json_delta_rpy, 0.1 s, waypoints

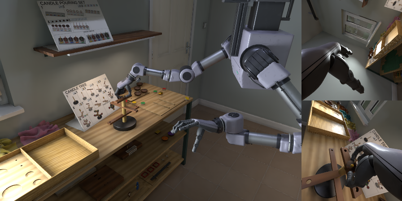R 729 -178 213, 1 1 -100, 93 37 1, 19, tips 15 22 108, 23 69 110, 5 44 66, -12 41 59, -27 39 54. L 314 365 309, 59 53 -61, -77 13 -62, 96, tips 15 12 123, 26 -105 124, 5 -106 125, -16 -106 122, -40 -102 103. Base. Camera 341 1115 851, 14 -89 -44, -99 -16 1

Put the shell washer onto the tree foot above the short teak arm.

{"right": {"position": {"x": 0.1, "y": 0.1, "z": 0.1}, "grip": 0.27, "thumb": {"thumb_x": 0.3, "thumb_y": -3.7, "thumb_z": 0.0}, "index": {"index_x": 0.0, "index_y": 4.0, "index_z": 0.0}, "middle": {"middle_x": 0.0, "middle_y": 0.0, "middle_z": 0.5}, "ring": {"ring_x": 0.0, "ring_y": 0.0, "ring_z": 1.0}, "little": {"little_x": 0.2, "little_y": -0.4, "little_z": 0.4}}, "left": {"position": {"x": -0.1, "y": 0.3, "z": 0.8}, "thumb": {"thumb_x": 0.0, "thumb_y": -0.1, "thumb_z": 0.0}, "index": {"index_x": 0.0, "index_y": 0.1, "index_z": 0.0}, "middle": {"middle_x": 0.0, "middle_y": 0.1, "middle_z": 0.0}}, "base": {"forward": -0.3, "left": 0.3, "turn_left": 0.0}}
